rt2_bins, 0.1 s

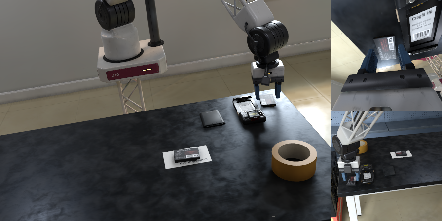R 829 479 32, 0 0 -100, -20 -98 0, 52. Camera 1891 94 636, -87 4 -49, 12 99 -13

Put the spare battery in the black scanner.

0 128 128 125 128 128 128 113
